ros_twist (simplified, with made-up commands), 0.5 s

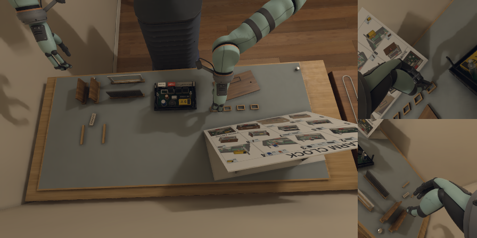R 468 -319 227, 0 0 -100, 100 9 0, 32, tips 13 17 105, 18 61 106, 3 62 105. L 595 165 70, 0 0 -100, -100 0 0, 8, tips 13 -27 104, 18 -48 105, 3 -48 106. Base. Camera 813 46 682, -27 -3 -96, 5 100 -5

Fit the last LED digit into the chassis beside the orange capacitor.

right_twist: {linear: {x: 0.000, y: 0.000, z: 0.000}, angular: {x: 0.00, y: 0.00, z: 0.00}}
right_gripper: {position: 0.032}
right_thumb: {thumb_x: 0.000, thumb_y: 0.000, thumb_z: 0.000}
right_index: {index_x: 0.000, index_y: 0.000, index_z: 0.000}
right_middle: {middle_x: 0.000, middle_y: 0.000, middle_z: 0.000}
left_twist: {linear: {x: -0.016, y: -0.036, z: 0.100}, angular: {x: 0.00, y: 0.00, z: 0.00}}
left_gripper: {position: 0.000}
left_thumb: {thumb_x: 0.000, thumb_y: 0.000, thumb_z: 0.000}
left_index: {index_x: 0.000, index_y: 0.000, index_z: 0.000}
left_middle: {middle_x: 0.000, middle_y: 0.000, middle_z: 0.000}
cmd_vel: {linear: {x: 0.000, y: 0.000}, angular: {z: 0.000}}
